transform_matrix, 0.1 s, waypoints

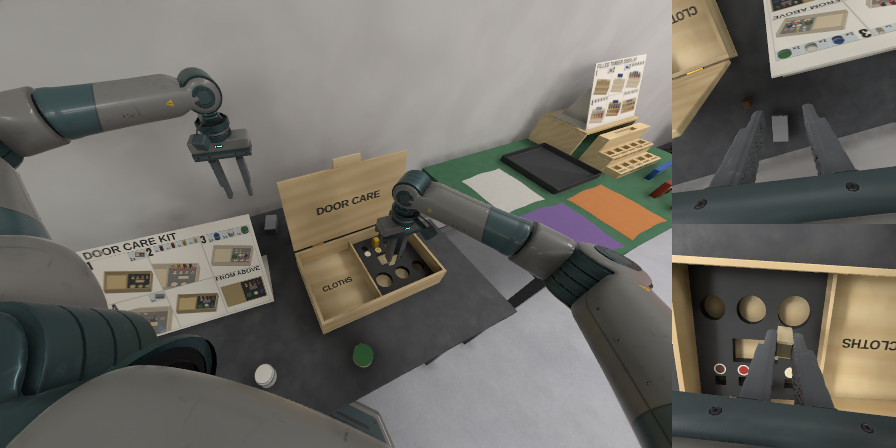R 579 27 144, -1 -1 -100, -65 76 -1, 17. L 503 473 316, 0 -1 -100, -57 82 -1, 44. Base. Head 22 48. Camera 129 33 752, 62 25 -75, 38 -93 0
right matrix: -0.761 -0.648 -0.005 0.579 -0.648 0.761 -0.012 0.027 0.012 -0.006 -1.000 0.144; gripper: 0.017
left matrix: -0.819 -0.573 -0.002 0.503 -0.573 0.819 -0.014 0.473 0.010 -0.011 -1.000 0.316; gripper: 0.044
base: 0.000 0.000 0.000
head: 0.385 0.837

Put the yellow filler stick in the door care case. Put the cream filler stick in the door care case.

right matrix: -0.725 -0.689 0.001 0.615 -0.689 0.725 -0.011 0.080 0.006 -0.009 -1.000 0.143; gripper: 0.012
left matrix: -0.820 -0.572 0.002 0.537 -0.572 0.820 -0.006 0.538 0.001 -0.006 -1.000 0.281
base: 0.000 -0.001 -0.001
head: 0.371 0.834
